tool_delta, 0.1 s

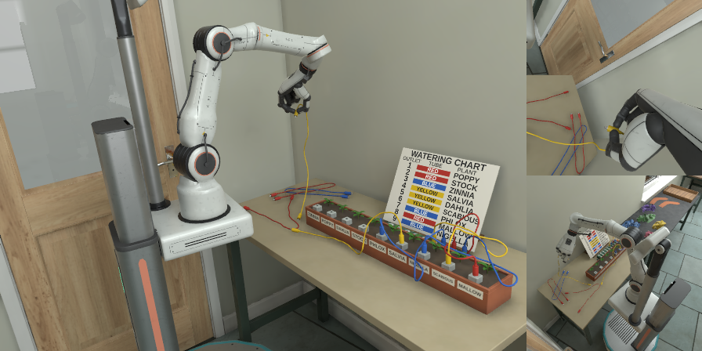R 107 357 1747, 21 92 32, -87 2 50, 0, tips 25 59 154, 25 86 156, 9 64 88, -14 62 79, -32 59 72. Base. Camera 1558, -3 33 94, 100 10 0

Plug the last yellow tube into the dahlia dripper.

R475498447501482504500t501507496i501494497m500500500r500499499l500500500 B500500500
